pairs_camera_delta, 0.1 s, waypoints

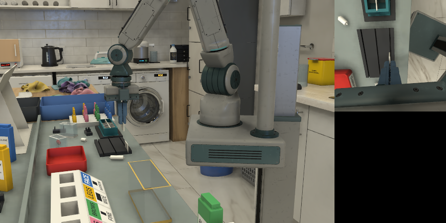R -155 30 1212, 0 98 21, 94 -7 34, 1. Base. Camera 381, -1 -98 -21

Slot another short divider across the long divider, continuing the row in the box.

position x=-48 y=-26 z=+102 rotation rx=+0.3 ry=-45.5 rz=-10.3 grip=-1 | base forward=+0 left=+0 turn_left=+0.0
